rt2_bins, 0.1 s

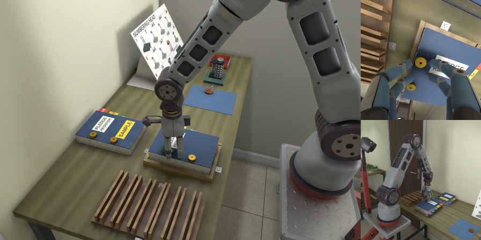R 708 17 85, -6 -3 -100, 34 -94 0, 36, tips 18 -25 147, 18 26 147, -18 25 146, -18 -25 147. Base. Camera 548 630 747, 18 -74 -65, -96 -27 5

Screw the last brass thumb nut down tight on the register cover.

0 130 126 128 127 130 171 184 128 128 128 128 128 128 128 128 128 128 128 128 128 128 128
